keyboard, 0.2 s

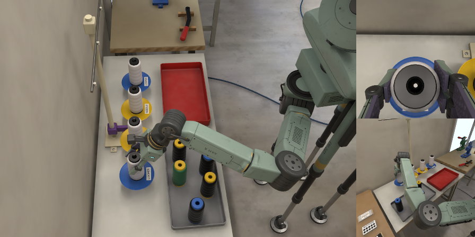R -123 1078 591, -52 86 -4, -8 0 100, 50. Camera 1249, 2 81 58, 100 -2 0

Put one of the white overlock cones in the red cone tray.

> r25 x9
